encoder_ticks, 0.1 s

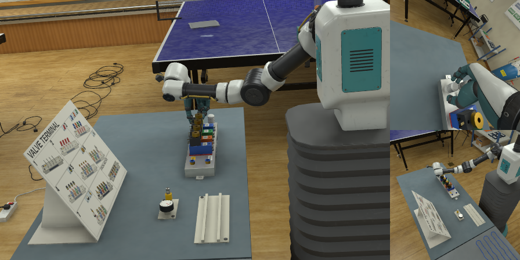R joints 40 26 51 -15 -103 107, 452 -563 69, 1 0 -100, -60 -80 -1, 38, tips 15 19 125, 24 72 125, 6 73 125, -10 41 64, -22 40 57. Torso joints 372. Base. Camera 276 1419 795, 9 -93 -36, -99 -6 -9
2500,2341,2626,1872,871,3260,38,15,19,125,24,72,125,6,73,125,-10,41,64,-22,40,57,372,0,0,2048

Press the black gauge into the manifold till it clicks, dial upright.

2500,2343,2632,1873,866,3256,34,15,22,124,24,72,125,7,72,125,-10,41,65,-22,40,58,372,0,0,2048
